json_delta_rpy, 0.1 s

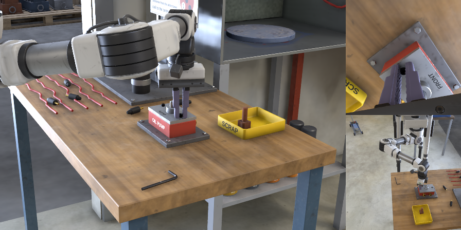R 708 -21 71, 1 -1 -100, -92 40 -1, 9. Base. Camera 111 -1075 528, 45 82 -36, 88 -48 1

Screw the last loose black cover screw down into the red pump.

{"arm": {"rotation": {"roll": 0.0, "pitch": 0.0, "yaw": 0.5}, "grip": 0.22}}
